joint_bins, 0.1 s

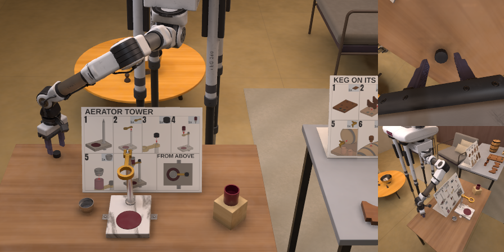R joints 8 107 125 99 77 53 -164, 582 -372 43, 1 0 -100, 92 -40 1, 52. Torso joints 670. Base. Camera 2090 357 1314, -80 -12 -59, -16 99 2

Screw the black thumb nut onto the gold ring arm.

129 125 130 126 130 126 127 121 128 128 128 128
